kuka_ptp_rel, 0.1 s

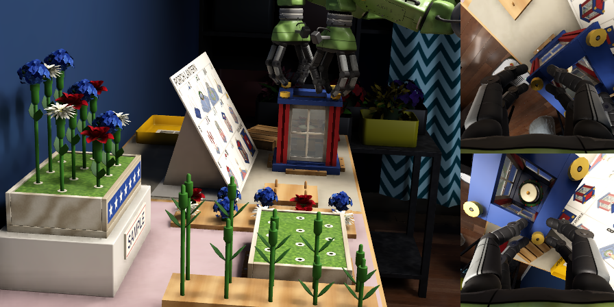R joints -14 31 36 40 132 137 115, 616 -44 210, -3 6 -100, 88 48 0, 29, tips 19 -22 147, 18 22 147, -18 23 147, -18 -23 147. L joints -18 -10 81 38 125 136 -78, 515 75 211, 5 5 -100, 73 -68 0, 30, tips 19 23 147, 18 -23 147, -18 -23 146, -18 23 147. Torso joints 839. Base. Camera 608 1901 537, 8 -96 -26, -100 -9 3

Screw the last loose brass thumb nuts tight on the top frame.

R: PTP_REL {A1 0.01, A2 -0.59, A3 2.24, A4 -2.38, A5 -0.47, A6 -0.12, A7 -12.71}
R: GRIP(29.0)
L: PTP_REL {A1 0.04, A2 0.30, A3 -1.33, A4 1.67, A5 -2.22, A6 2.91, A7 10.30}
L: GRIP(29.9)
